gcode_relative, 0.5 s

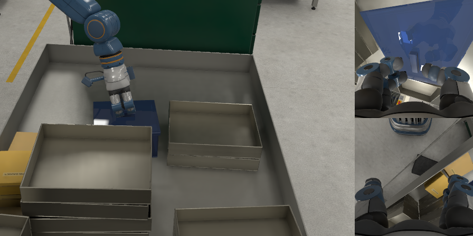R 445 56 918, 0 0 -100, 0 100 0, 115, tips 0 -72 116, 15 70 117, -15 70 117. L 576 499 806, 37 2 -93, -73 62 -28, 27, tips 0 25 107, 15 -26 110, -15 -23 110. Camera 1359 -158 1491, -55 61 -57, 71 70 6

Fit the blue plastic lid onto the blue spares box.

T2 G91 G1 X-32.6 Y-19.3 Z85.9 A0.0 B0.0 C0.0 S45.8
T2 M100 (thumb) 0.0 2.0 0.4
T2 M100 (index) 0.0 -0.1 -0.4
T2 M100 (middle) 0.0 -2.7 0.0
